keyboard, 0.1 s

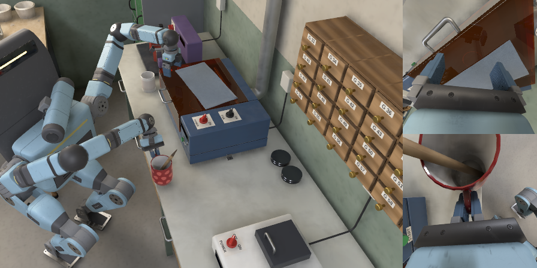R -193 1261 1156, 26 79 -56, -91 0 -42, 9. L -137 1074 1599, 0 100 0, 45 0 90, 94. Camera 2205, 1 69 72, 100 -1 0

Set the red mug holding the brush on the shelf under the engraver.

R> a10 s2 q4 x9
